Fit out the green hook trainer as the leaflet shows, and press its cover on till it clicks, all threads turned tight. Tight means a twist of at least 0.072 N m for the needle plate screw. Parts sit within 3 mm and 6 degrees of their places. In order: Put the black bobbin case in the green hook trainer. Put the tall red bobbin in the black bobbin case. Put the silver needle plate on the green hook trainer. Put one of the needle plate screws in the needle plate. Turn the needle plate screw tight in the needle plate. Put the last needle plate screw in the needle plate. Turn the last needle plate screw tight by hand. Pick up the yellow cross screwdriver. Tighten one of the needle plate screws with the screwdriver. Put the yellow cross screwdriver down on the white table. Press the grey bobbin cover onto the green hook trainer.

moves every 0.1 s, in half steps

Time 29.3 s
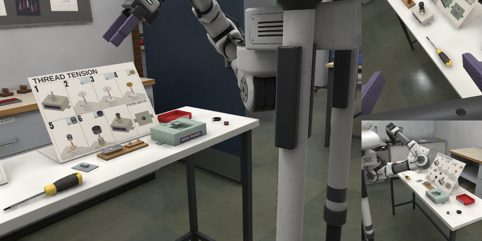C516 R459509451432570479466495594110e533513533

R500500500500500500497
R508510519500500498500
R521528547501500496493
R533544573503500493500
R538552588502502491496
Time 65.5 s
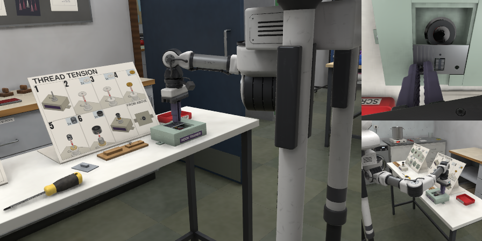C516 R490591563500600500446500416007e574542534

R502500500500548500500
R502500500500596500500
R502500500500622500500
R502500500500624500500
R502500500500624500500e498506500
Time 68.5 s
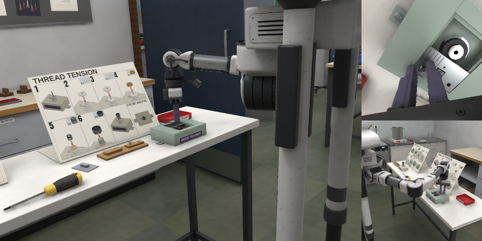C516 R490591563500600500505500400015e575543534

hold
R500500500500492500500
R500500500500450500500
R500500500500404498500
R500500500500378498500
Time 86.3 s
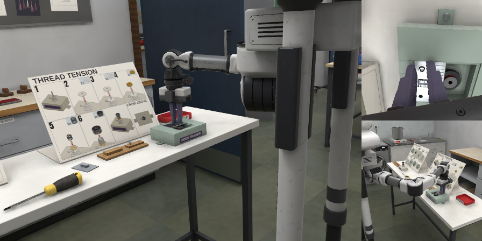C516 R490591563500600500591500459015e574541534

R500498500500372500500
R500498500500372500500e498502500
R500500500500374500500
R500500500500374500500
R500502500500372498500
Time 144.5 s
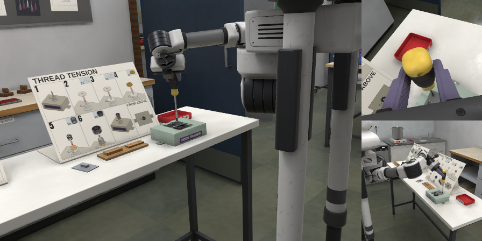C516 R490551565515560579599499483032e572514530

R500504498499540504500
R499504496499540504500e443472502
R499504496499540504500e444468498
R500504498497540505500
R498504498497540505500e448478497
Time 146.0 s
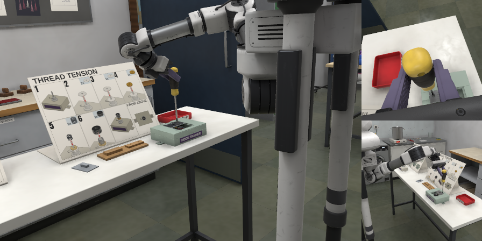C516 R491551565557559557571498430032e546498527

R492484492497492503500
R485470479493488508500
R470466459487490513500
R464476447481496516500
R456488440479500517500
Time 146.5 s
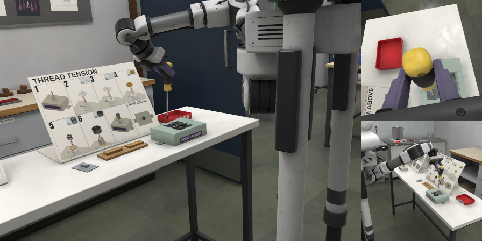C516 R485545556547570554576499435032e547496526

R456494438478502519500
R453500437478502519500
R453506435478502519500
R452514433478502519500
R452518433478502521500
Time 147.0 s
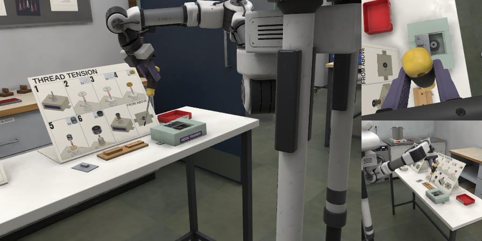C516 R473547540535586538575499433032e543499527

R454518432478502521500
R454520432478504519500
R452522431478504519500
R449526429478502521500
R449526427478502521500
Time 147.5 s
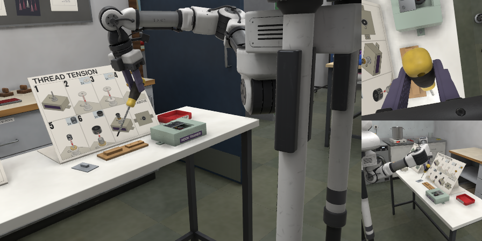C516 R461552522519596520573499432032e537504530

R449526427478502521500
R449528425478502521500
R449530425478502521500
R446532424478502521500e472542510
R444532422478502521500e469544509
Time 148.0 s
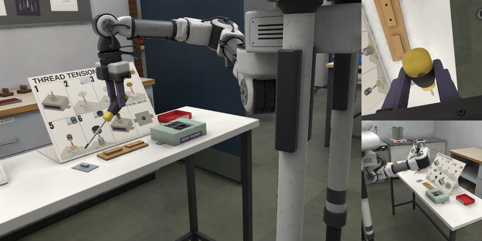C516 R448560503502600501572499430032e531513532

R443534420480502521500e471546508
R443534420480502521500
R443536418478502521500
R441536417478502521500
R439538417478502521500
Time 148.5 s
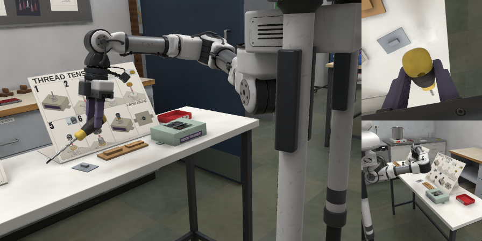C516 R433569482484597483570499429032e522524533

R438540415480502523500
R437544411479500523500e467510491
R440550413479500523500e475448481
R453570435480502523500e488434482
R469590460482502522500e495458489
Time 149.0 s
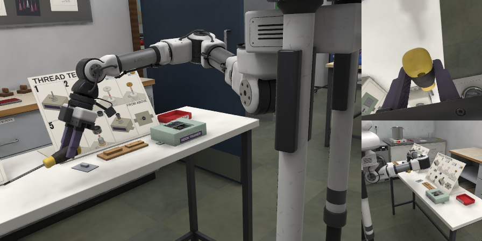C516 R419583462466588467569499428032e514521529

R486594483485502518500e500494498
R495586497490502512500e500508502
R500566502495500507500e498510502
R501544504e494506499
R500522502e496498499
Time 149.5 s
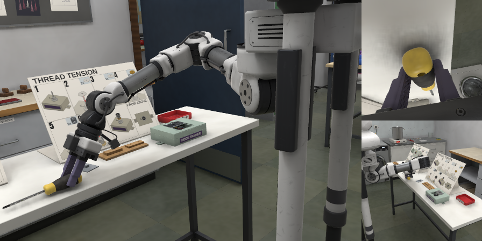C516 R418600460460583462569500428032e513521529

Re498498498
R500502502
hold
hold
R500502502500500500518
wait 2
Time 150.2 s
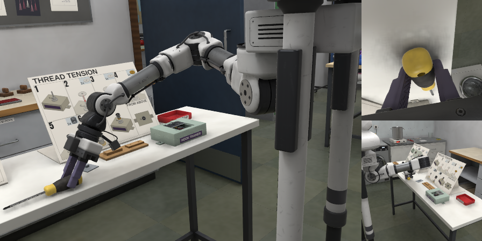C516 R418600460459583461569500428032e513521529

R500502500500502498500
hold
R500500500500500500500
hold
hold
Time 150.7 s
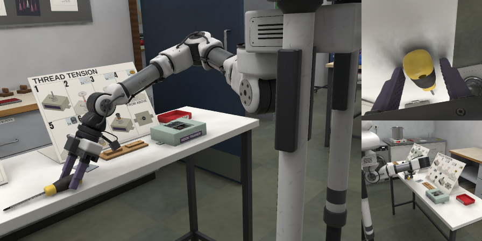C516 R418601461460583461569500427050e513521529

hold
R500472498
R500448500502498498500
R503446505512490489500
R507466513522480479500
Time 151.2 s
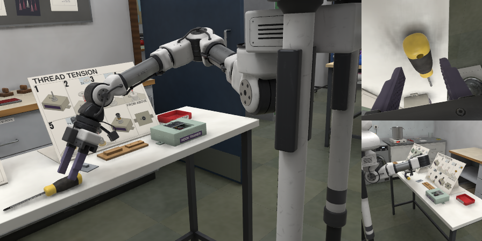C516 R419593461463585463570500429050e514517528

R508484517531474473500
R509494521535470472500
R509498523539468471500
R508498527541466472497
R507498529542458478497e447498465
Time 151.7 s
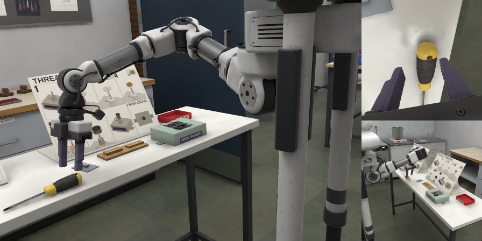C516 R421591467492599486587500450050e501509518

R505498532539450483500e458512477
R503498534538440487500e468524487
R500498535535430492500e479510488
R497498533530422497500e496510501
R495498534527418502500e509516514
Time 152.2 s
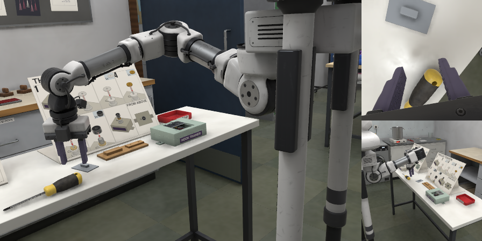C516 R421590475500599516600500504047e494512515

R495500532522416505500e524516523
R494500530516414507500
R494500528511412506497
R493500526510412506500
R493502522508414507500
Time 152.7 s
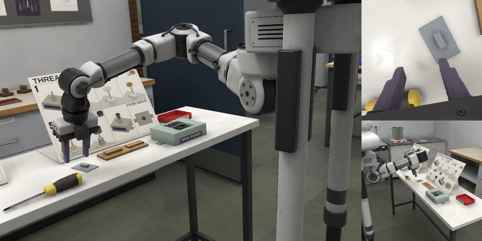C516 R420590482479596521569500572047e503514522

R494504520506414507500
R496504519504416507500
R496506519502416510500
R496508517502416510500
R497508515500416510500
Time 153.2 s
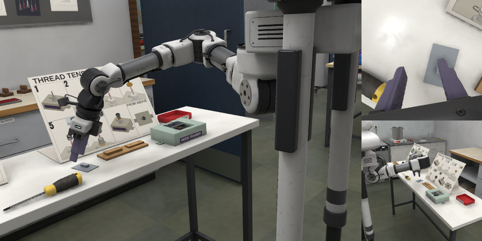C516 R418591487463593501502500600044e517521530

R499510515498418509500
R501512514498420509500
R503512512497420507500
R505512511495420507500
R505514511493422506500
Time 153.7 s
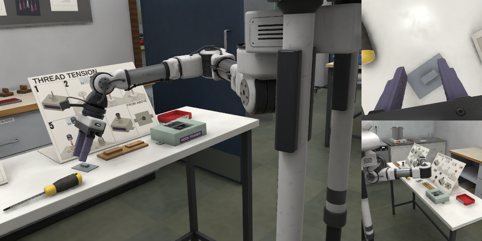C516 R419594490466590472437501578044e524536535

R504514509495430505500
R503508503497456503500
R502502502498482502500
hold
hold
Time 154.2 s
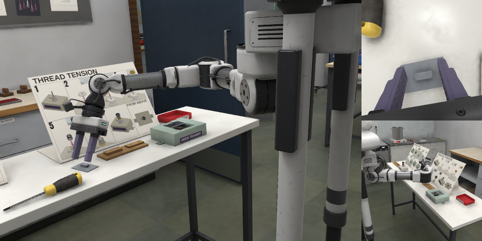C516 R419596491475587459415500553044e522543534

hold
R509508496
R517516494
R517520494
R510518498
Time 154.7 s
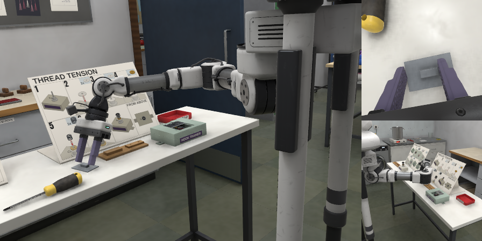C516 R422598490474587459415500553044e524544535

R504514499
R504514499502500498500
R502514500502500498473
hold
R502512500499500496500
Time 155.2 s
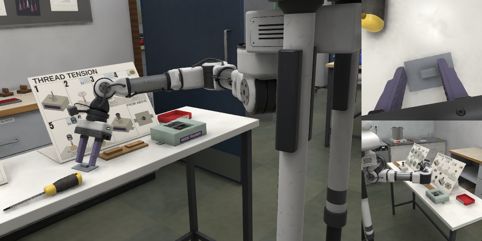C516 R422599490473587460415498553044e525544535

hold
hold
hold
hold
hold
